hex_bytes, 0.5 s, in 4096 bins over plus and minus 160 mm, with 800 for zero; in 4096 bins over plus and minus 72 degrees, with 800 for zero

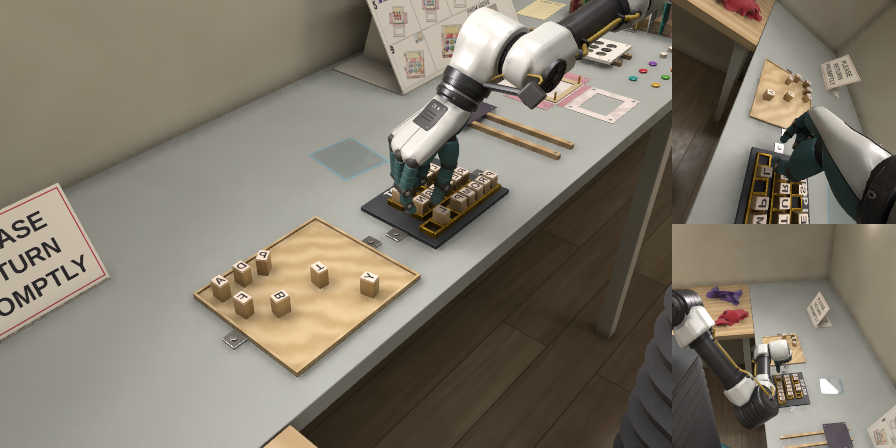R 102 539 758, 0 100 0, -87 0 -50, 14, tips 15 27 124, 15 68 125, 6 43 72, -10 41 64, -22 40 58. Base. Camera 604, -2 60 80, 100 3 0

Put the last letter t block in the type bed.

8A6CAD8098017FFCFEDAC8008008008008008008017FE8148007F38068067F2815800800800
